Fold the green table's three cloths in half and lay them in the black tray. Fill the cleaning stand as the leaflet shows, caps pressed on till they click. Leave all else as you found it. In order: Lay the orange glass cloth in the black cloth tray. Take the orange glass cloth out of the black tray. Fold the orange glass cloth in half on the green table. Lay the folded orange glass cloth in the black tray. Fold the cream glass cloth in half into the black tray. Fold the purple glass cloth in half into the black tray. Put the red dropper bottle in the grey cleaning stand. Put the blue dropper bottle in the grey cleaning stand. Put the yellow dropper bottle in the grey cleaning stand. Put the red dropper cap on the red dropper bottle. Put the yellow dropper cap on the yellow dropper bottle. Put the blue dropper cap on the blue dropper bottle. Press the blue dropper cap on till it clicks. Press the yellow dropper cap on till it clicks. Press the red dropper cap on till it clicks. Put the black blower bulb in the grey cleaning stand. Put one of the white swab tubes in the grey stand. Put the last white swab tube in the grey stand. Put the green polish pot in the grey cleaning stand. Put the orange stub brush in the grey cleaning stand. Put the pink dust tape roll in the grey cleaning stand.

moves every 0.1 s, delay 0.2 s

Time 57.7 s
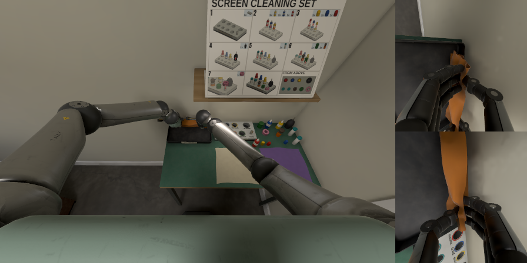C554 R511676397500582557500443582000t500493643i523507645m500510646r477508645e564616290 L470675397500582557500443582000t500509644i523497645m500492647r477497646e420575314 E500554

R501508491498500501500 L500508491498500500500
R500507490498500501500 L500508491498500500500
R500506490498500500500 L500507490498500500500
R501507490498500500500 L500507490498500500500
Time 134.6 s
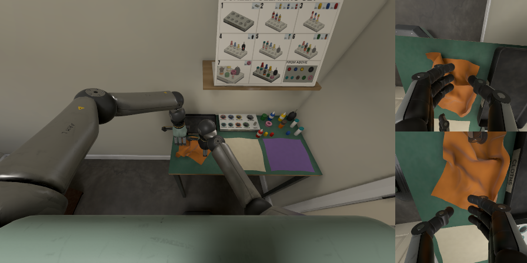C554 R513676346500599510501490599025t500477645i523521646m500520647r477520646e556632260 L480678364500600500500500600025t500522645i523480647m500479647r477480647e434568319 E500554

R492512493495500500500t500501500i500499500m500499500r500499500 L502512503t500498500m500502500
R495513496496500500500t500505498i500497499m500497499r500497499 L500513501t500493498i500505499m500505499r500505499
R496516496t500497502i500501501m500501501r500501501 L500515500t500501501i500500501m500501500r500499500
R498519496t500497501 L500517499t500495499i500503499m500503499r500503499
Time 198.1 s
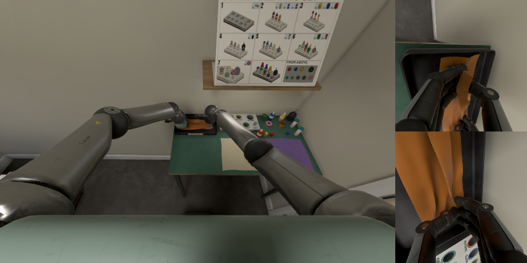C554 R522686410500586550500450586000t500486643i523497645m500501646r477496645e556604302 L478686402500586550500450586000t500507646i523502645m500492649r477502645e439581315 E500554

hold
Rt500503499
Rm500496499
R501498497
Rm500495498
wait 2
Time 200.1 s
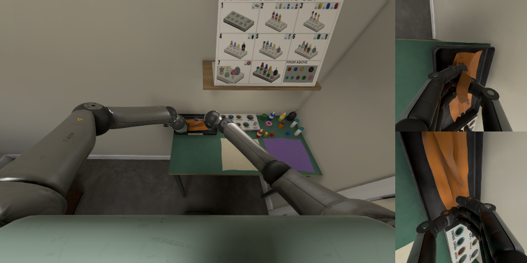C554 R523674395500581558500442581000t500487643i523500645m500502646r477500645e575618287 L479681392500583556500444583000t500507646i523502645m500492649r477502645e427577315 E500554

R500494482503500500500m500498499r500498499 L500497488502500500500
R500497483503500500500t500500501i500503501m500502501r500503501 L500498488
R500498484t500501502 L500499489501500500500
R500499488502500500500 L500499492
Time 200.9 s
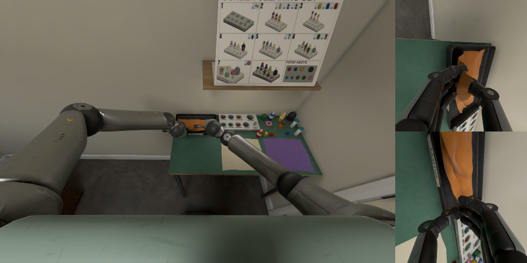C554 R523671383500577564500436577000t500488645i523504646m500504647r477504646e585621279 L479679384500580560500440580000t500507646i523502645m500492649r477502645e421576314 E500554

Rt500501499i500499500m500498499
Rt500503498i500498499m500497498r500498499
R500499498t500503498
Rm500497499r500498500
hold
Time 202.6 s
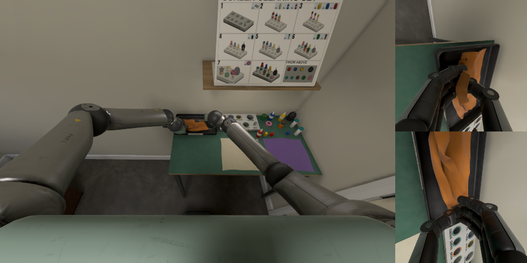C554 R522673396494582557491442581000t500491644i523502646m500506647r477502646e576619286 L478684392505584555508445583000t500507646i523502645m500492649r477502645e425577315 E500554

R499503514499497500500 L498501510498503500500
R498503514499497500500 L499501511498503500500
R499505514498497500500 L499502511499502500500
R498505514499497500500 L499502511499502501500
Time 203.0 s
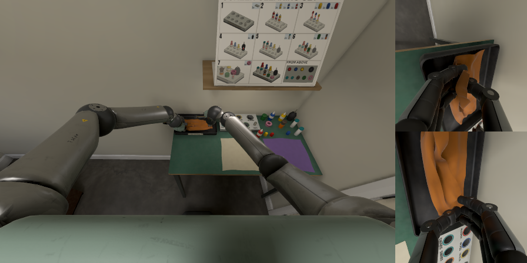C554 R521676402492583555487445582000t500491644i523502646m500506647r477502646e571614292 L478686397507586551512448585000t500507646i523502645m500492649r477502645e429578315 E500554

R498505512499497500500 L499501509
R498503508499498500500 L499499507500501500500
R499501505499498500500 L499499504
R499500501500499500500 L499499502
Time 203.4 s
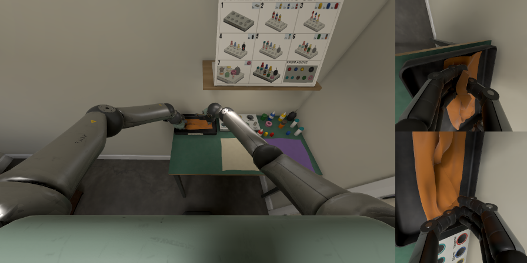C554 R520678408489585552484447583000t500491644i523502646m500506647r477502646e565609298 L477687402508587549515450585000t500507646i523502645m500492649r477502645e435580315 E500554

hold
hold
hold
hold
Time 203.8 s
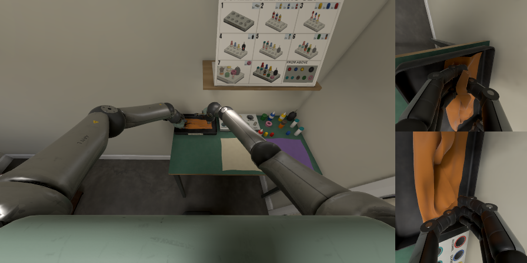C554 R519679410489585552483447583000t500491644i523502646m500506647r477502646e563607300 L477687403509587549515450585000t500507646i523502645m500492649r477502645e436580315 E500554

hold
hold
R501499500
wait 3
R501497496 L500489495
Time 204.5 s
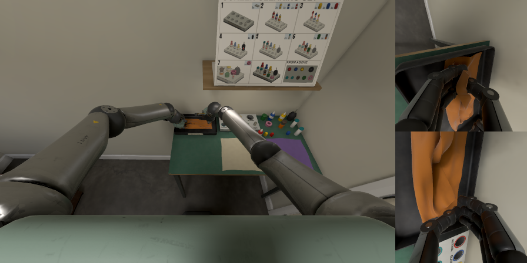C554 R520679410489585552483447583000t500491644i523502646m500506647r477502646e563606301 L477687403509587549515450585000t500507646i523502645m500492649r477502645e436580315 E500554

R502495494501500501500 L501477492501499499500
R503493493501500502500 L502465488502497497500
R503493492501500503500 L503458484502496496500
R504492492501500503500 L504453483502494494500
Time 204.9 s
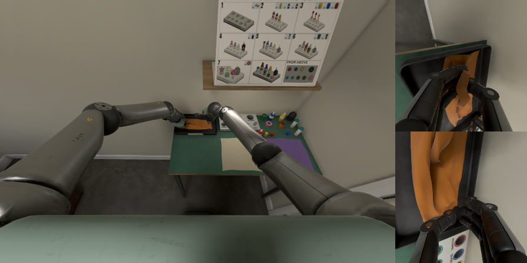C554 R520678409489584552483446583000t500491644i523502646m500506647r477502646e564608299 L477682402509586550514449585000t500507646i523502645m500492649r477502645e432577316 E500554

R505492491501500502500 L505453481501493493500e472475497
R505492491501500502500 L505453481501493492500
R505493491501500503500 L506455481501492492500
R504493492501499503500 L505462482500491491500
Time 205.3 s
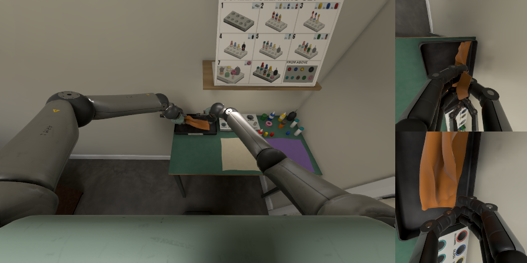C554 R522675406485583554485445582000t500491644i523502646m500506647r477502646e569611296 L479663395512583554502446584000t500507646i523502645m500492649r477502645e417566315 E500554

R505493492501500503500 L504469484500491491500
R505492492502500503500 L504475486499490490500
R504493491 L504477487497489489500
R505493491501500502500e509502495 L503480487496489489500
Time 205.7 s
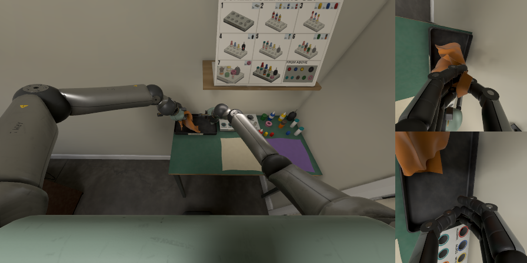C554 R524672403482582555487443581000t500491644i523502646m500506647r477502646e574615291 L481646387515581557484445582000t500507646i523502645m500492649r477502645e408560312 E500554

R504493491501500503500 L503481488497489489500
R505493491501500503500 L503482488497488489500
R505493491501500503500 L503483489497488488500
R504494491501500503500 L502485490497488488500
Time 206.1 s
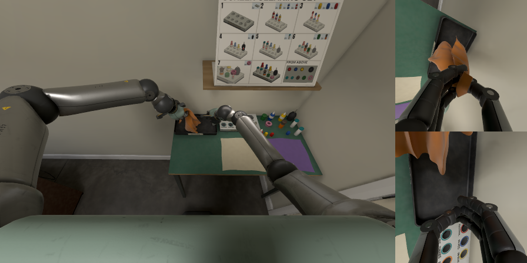C554 R525670400479580556489441580000t500491644i523502646m500506647r477502646e578617287 L482637382519580556462453580000t500506646i523502645m500492649r477502645e402559310 E500554

R504494492501500504500 L502486490497489489500
R506494492500500504500 L502487490497489489500e495499496
R506494491500500504500 L503488491497488489500e494500497
R506494490500500504500 L503489492497488489500e495502497
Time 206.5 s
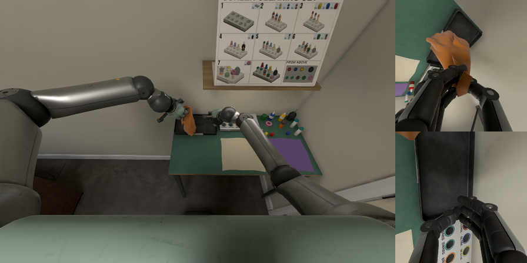C554 R527667396475578558492439579000t500491644i523502646m500506647r477502646e581620283 L483631378523579557441465573000t500506646i523502645m500492649r477502645e399559307 E500554

R506494491500500503500 L502491492497489489500e495503496
R506493491500500503500 L502492493497489489500e496504496
R506494491500500504500 L502493493496488489500e496504497
R506494491500500504500 L501494493495488490500e498501499
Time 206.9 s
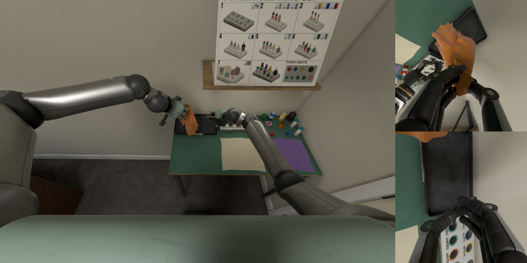C554 R530665393471577557496439579000t500491644i523502646m500506647r477502646e583621279 L484626375527577558424480562000t500506646i523502645m500492649r477502645e396559305 E500554

R506494490500500504500 L502493494496489490500
R506494490500500504500 L502493494496489489500
R506494491501501504500 L502493493495488489500
R505494491501500504500 L502493494495488490500
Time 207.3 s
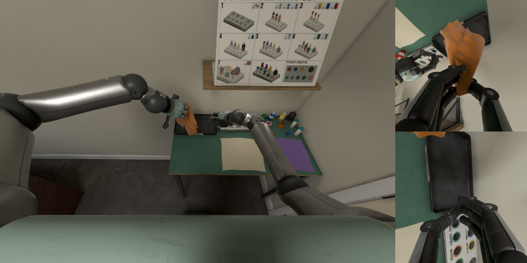C554 R532662389467575557499439579000t500491644i523502646m500506647r477502646e586623276 L485623372529576558412497547000t500506646i523502645m500492649r477502645e394560304 E500554

R506495490500500504500 L501494494495488490500
R505495491500500504500 L501495495496489489500
R505495491500500503500 L501495495496489489500
R504494491500500503500 L501495495495488489500
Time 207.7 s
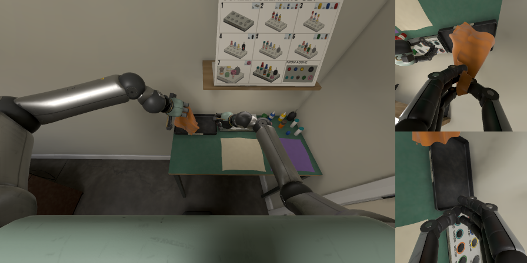C554 R535660385462572558504438579000t500491644i523502646m500506647r477502646e588625271 L486621370531576558406515530000t500506645i523502645m500492649r477502645e393561303 E500554

R504494491500500504500 L502496495495488490500
R504495491500500504500 L502496495496489490500
R503495491500500504500 L502496495496489489500
R502495492500501504500 L501497496495488489500
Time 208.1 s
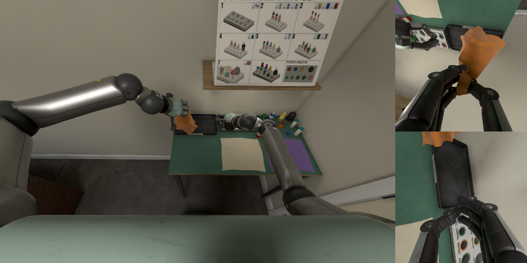C554 R537658382459570558507439579000t500491644i523502646m500506647r477502646e589626268 L486619369533574558406532511000t500506645i523502645m500492649r477502645e392563302 E500554

R502495492500501504500 L500498496495488490500
R502495492500500504500 L501498496495489490500
R502495492500500503500 L501499497494490490500
R501495492499500503500 L501499498493490489500
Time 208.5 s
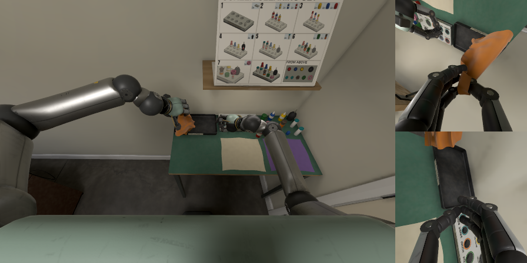C554 R538656379455567559512439579000t500491644i523502646m500506647r477502646e590627265 L487618367534573559412548492000t500506645i523502645m500492649r477502645e391565301 E500554

R501495492498501504500 L500499498492491489500
R501494493498501504500 L500499497491492489500
R501495493499500503500 L500499497491492490500e497500498
R501496492499500503500 L501499497491492490500
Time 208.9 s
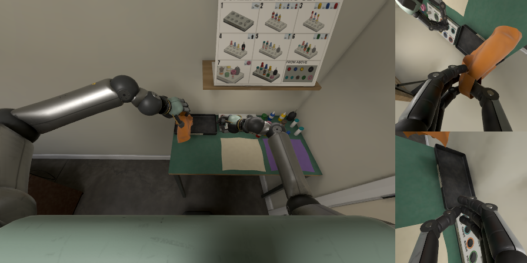C554 R538654375452566558515441580000t500491644i523502646m500506647r477502646e591627262 L487618367537573557424559474000t500506645i523502645m500492649r477502645e390567299 E500554

R501495492499501504500 L501498498491492489500
R501495493499501504500 L500499498491492489500
R501495493498500503500 L500499498491491489500
R501495493498500503500 L500499497491491490500
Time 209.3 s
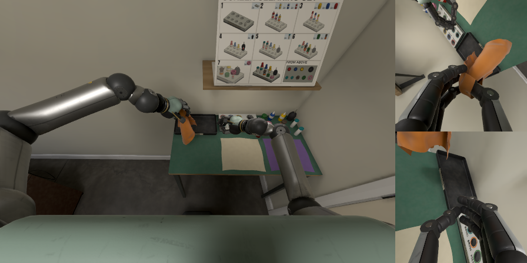C554 R539652372449564557519444580000t500491644i523502646m500506647r477502646e592628260 L488618366543574552439566456000t500506645i523502645m500491649r477502645e388568298 E500554

R500495493499501504500 L501499498491492490500
R500496493499501504500 L501499498491492489500
R501496493499500503500 L500499498491492489500
R501495494499500503500 L499499498491492489500
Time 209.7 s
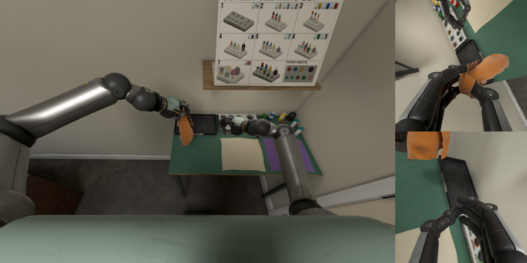C554 R539650370446563556523447581000t500491644i523502646m500506647r477502646e592628259 L488618365548574547457567440000t500506645i523502645m500491649r477502645e387570296 E500554

R500495494498501504500 L500500498491492489500
R500496493498501504500 L500500498491491489500
R500496493499500503500 L500499498491491490500
R501496494499500503500 L501498499492493491500
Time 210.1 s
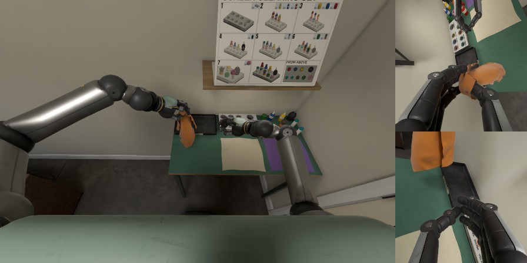C554 R539649367443561555526450582000t500491644i523502646m500506647r477502646e593628258 L488618365555571544476563426000t500506645i523502645m500491649r477502645e385572293 E500554

R501497495499500503500 L501499499493494491500
R500498496499500502500 L500500499495495493500
R500498497 L499499499497496496500
R500498498500500501500 L500500499498498498500
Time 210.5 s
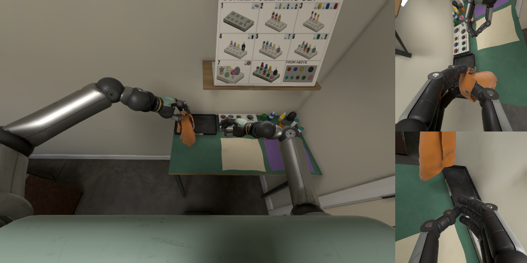C554 R539647365441559554529453583000t500491644i523502646m500506647r477502646e593628256 L488618364560568541494555417000t500506645i523502645m500491649r477502645e384575291 E500554

hold
hold
hold
hold
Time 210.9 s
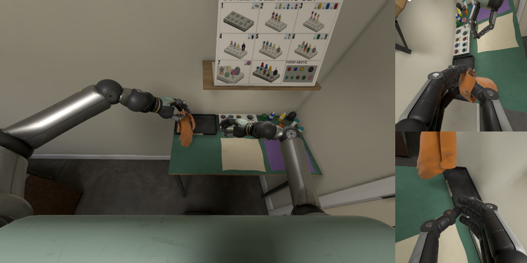C554 R539647365440559554530454584000t500491644i523502646m500506647r477502646e593628256 L488618365562567541500553415000t500506645i523502645m500491649r477502645e384575290 E500554

hold
hold
hold
hold
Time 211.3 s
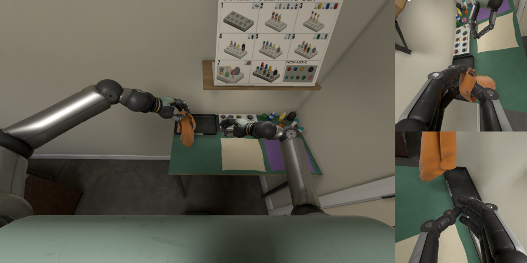C554 R539647365440559554530454584000t500491644i523502646m500506647r477502646e593628256 L488618365562567541500553415000t500506645i523502645m500491649r477502645e384575290 E500554

hold
hold
hold
R500499499
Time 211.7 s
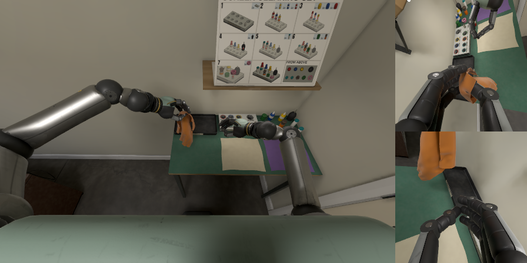C554 R539647365440559554530454583000t500491644i523502646m500506647r477502646e593628256 L488618365562567541500553415000t500506645i523502645m500491649r477502645e384575290 E500554

hold
hold
hold
hold
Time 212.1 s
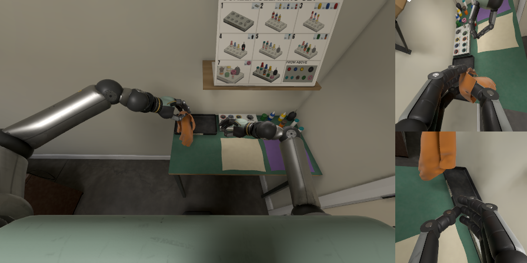C554 R539647365440559554530454583000t500491644i523502646m500506647r477502646e593628256 L488618365562567541500553415000t500506645i523502645m500491649r477502645e384575290 E500554

hold
hold
hold
hold
